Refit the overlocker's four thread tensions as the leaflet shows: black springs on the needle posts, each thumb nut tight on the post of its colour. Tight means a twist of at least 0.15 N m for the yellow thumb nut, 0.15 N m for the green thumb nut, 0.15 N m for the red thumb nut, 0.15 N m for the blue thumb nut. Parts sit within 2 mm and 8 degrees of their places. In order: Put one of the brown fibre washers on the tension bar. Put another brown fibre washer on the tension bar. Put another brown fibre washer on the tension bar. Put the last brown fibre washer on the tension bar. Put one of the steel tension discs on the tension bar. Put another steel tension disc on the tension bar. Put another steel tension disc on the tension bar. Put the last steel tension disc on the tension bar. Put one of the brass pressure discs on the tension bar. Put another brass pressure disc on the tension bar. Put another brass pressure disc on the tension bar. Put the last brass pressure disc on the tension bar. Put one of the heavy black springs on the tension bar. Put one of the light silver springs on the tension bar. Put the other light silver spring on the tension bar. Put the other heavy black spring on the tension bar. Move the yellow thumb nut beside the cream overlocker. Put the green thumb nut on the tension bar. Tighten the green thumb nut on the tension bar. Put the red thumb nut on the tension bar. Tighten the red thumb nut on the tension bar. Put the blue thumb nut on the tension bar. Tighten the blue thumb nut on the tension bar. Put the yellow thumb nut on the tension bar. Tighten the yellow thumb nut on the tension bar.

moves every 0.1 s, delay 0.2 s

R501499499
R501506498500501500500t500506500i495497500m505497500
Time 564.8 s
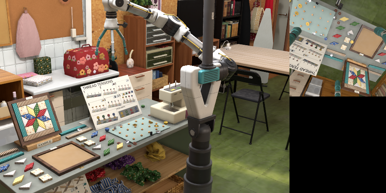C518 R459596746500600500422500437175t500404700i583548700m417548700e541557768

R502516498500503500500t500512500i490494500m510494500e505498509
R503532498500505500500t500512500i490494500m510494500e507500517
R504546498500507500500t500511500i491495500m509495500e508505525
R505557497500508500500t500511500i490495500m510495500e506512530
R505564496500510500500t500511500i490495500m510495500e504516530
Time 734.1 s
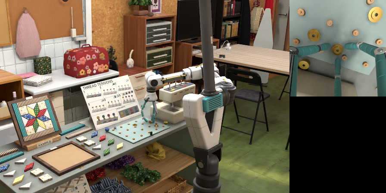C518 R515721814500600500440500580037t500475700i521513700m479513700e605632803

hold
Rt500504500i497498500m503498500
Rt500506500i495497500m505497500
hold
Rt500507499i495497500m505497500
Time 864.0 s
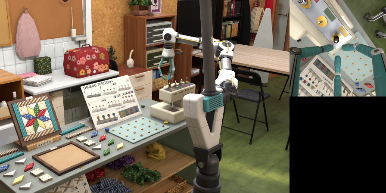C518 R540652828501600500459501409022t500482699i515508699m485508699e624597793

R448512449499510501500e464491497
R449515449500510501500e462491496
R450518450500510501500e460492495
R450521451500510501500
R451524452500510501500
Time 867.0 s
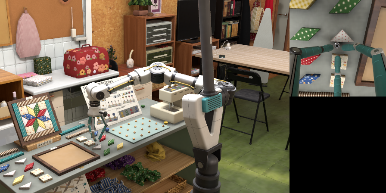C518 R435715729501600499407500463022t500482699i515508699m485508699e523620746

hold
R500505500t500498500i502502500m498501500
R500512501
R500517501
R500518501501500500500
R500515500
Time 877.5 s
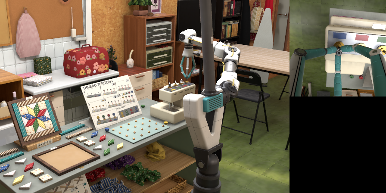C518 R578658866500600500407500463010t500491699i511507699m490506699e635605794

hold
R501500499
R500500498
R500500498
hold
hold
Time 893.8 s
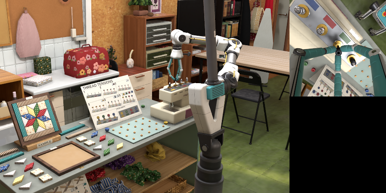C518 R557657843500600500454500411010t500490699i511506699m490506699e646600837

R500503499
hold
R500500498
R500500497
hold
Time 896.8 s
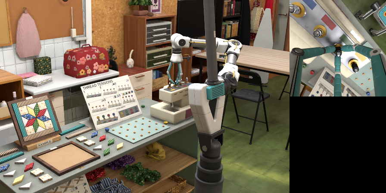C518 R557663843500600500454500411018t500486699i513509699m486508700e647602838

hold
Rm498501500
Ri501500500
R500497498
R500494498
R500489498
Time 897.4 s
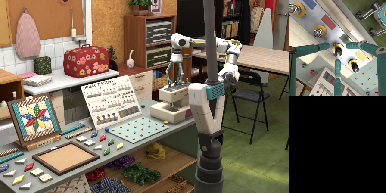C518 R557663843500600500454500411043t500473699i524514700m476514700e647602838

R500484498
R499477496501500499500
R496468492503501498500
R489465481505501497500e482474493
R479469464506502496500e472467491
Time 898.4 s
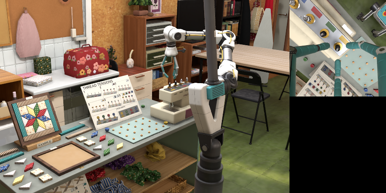C518 R546648825508599511452514413043t500473699i524514700m476514700e629584832

R476545458508502496500e450491492
R482555468508502495500e452499496
R488562477508502496500e454506498
R492565483508502496500e455511500
R495567489508501496500e456516501
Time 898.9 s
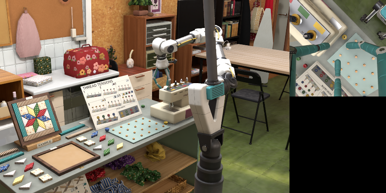C518 R537663810515596522451527417043t500473699i524514700m476514700e612578828

R497568492508501496500e454521501
R498568494508501496500e453524500
R499568495509502496500e451528499
R499567497509502496500e450531497
R501562499508501496500e456531497
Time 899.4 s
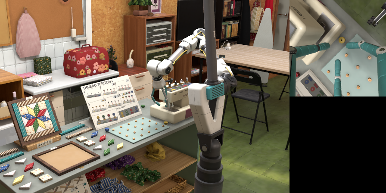C518 R535691808522592533451540422043t500473699i524514700m476514700e591584827

R503553503507501497500e466528498
R505540505
R506528506
R505518505501500500500
hold
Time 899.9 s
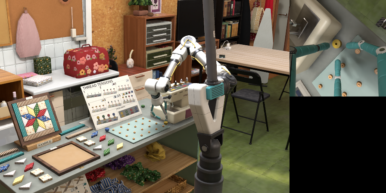C518 R536713809528587541452550428043t500473699i524514700m476514700e574595826

hold
hold
hold
Rt500502501
Rt500508498
Rt500508498
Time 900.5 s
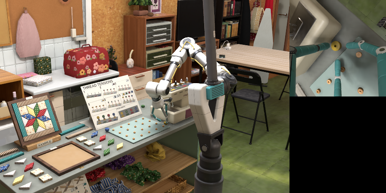C518 R537717810528587541452550428043t500473699i524514700m476514700e573598827

Rt500508498
Rt500508498
Rt500508498
Rt500508497
Rt500508497
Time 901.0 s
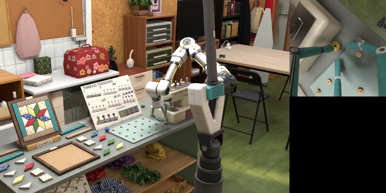C518 R537717810528587541452550428035t500485696i524514700m476514700e573598827

Rt500508497
Rt500508497
Rt500507497
Rt500507498
Rt500506498
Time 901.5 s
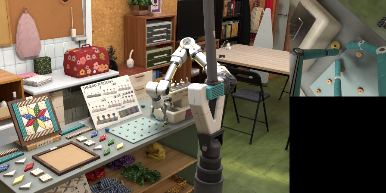C518 R537717810528587541452550428025t500499691i524514700m476514700e573598827

Rt500505498
Rt500503501
Rt500505499
Rt500505498
Rt500507497
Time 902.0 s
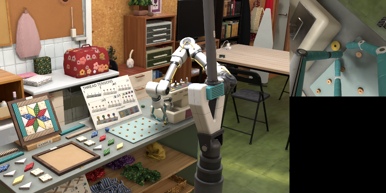C518 R537717810528587541452550428030t500507690i524514700m476514700e573598827

Rt500506498
Rt500505498
Rt500505498
Rt500505498
Rt500505498
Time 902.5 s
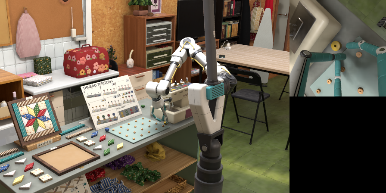C518 R537717810528587541452550428036t500516686i524514700m476514700e573598827

Rt500505498
Rt500505498
Rt500505498
Rt500504498
hold
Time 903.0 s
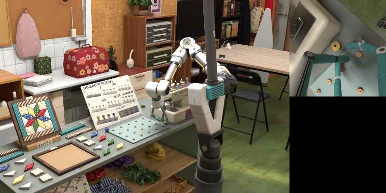C518 R537717810528587541452550428041t500524683i524514700m476514700e573598827

R500499500
R503501503
R505503507
R508505511
R508506512e513511513
R507507511e514517516
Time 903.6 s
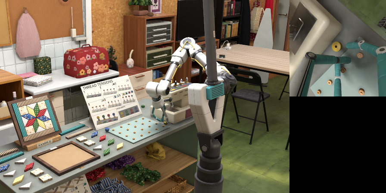C518 R538718812528587541452550428043t500527681i524514700m476514700e575599828

R506509508e511521516
R504510505
R503509504
R502507502e503512506
R502505502e505512507
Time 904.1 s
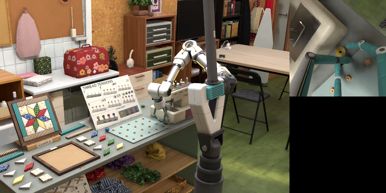C518 R540722816528587541452550428043t500527681i524514700m476514700e578605833

Re504512506
hold
hold
hold
hold
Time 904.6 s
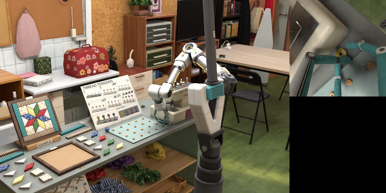C518 R541723817528587541452550428043t500527681i524514699m476514699e580608835

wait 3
R500500499
hold
hold
Ri493496501m507496501
Ri494497502m506498502
Ri496499502m504499502
R500499499
Ri502502501m498502501
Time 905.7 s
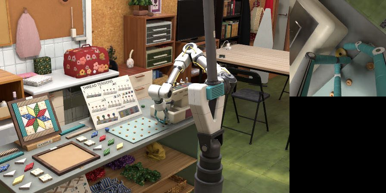C518 R541724817528587541452550428035t500527681i519510701m481510701e580608835

Ri503502501m497502501
Ri504502501m496502501
hold
hold
R500499499
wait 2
R500499499i488495497m512495497
Ri487495497
hold
Ri491498498m509499498
Ri492499498
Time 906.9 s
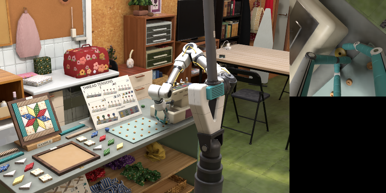C518 R541724817528587541452550428031t500527681i517508701m482508701e580608835

hold
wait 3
R499495498
R498490496
R497481494
R496473493
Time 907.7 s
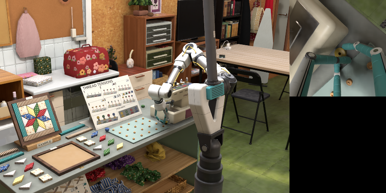C518 R541723817528587541452550428031t500527681i517508701m483508701e580608834

R493459495
R491450498e511472493
R492459499e511476495
R496475500
hold
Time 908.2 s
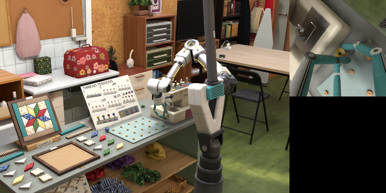C518 R538709816527587542452550428031t500527681i517508701m483508701e583598832

hold
hold
R500499498
R497487500
R493465503
R489443506
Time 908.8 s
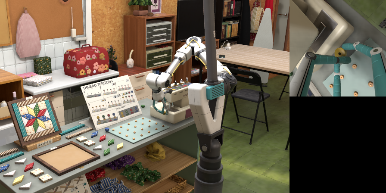C518 R538705816528587541452550428031t500527681i517508701m483508701e583597832

R487431507500500499500e518469490
R487428508e518469489
R489427509e517471488
R493427511500500499500e520474490
R500427513e524476491
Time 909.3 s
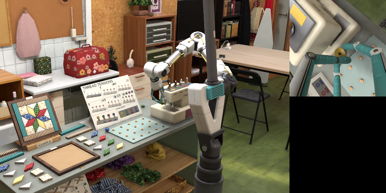C518 R533683819528587541452550427031t500527681i517508701m483508701e590585828

R510432518e531473489
R522439522500500499500e541472489
R531452524e545479494
R535468522e544491502
R531485517e535501507
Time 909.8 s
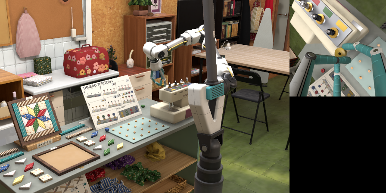C518 R536655826528587541453550427031t500527681i517508701m483508701e604574823

R522499511e523505508
R512504505
R505504501
hold
hold
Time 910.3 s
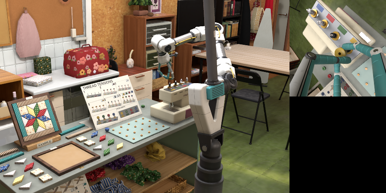C518 R546650833529587541453550427031t500527681i517508701m483508701e613574825

hold
Rt500487508
hold
Rt500487508
Rt500487507
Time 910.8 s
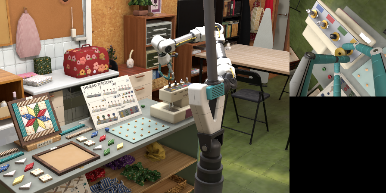C518 R546651833529587541453550427026t500519686i518507701m483508701e613575825

Rt500487507
Rt500486506
Rt500488505
R500499498t500490503
Rt500491501
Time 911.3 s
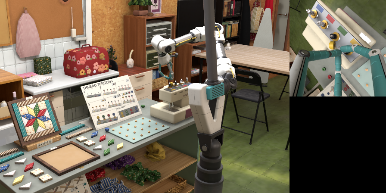C518 R546651833529587541453550427004t500498697i510507699m491507699e613575825

Rt500492501
Rt500492501
Rt500491501
Rt500491501
Rt500491501
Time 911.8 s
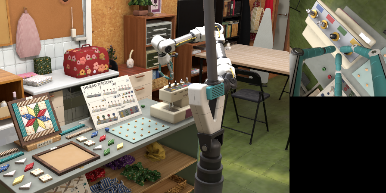C518 R546651833529587541453550427012t500486699i510507699m491507699e613575825

Rt500491500
Rt500491500
Rt500493500
hold
hold
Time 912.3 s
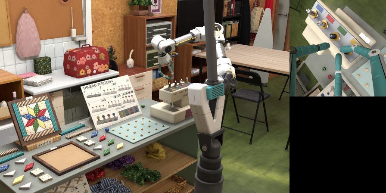C518 R546651833529587541453550427022t500471699i510507699m491507699e613575825

hold
hold
hold
hold
hold
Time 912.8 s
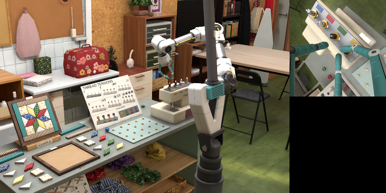C518 R546651833529587541453550427024t500469700i510507699m491507699e613575825

hold
hold
hold
hold
hold
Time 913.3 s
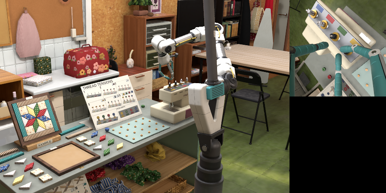C518 R546651833529587541453550427024t500469700i510507699m491507699e613575825

hold
hold
hold
hold
hold
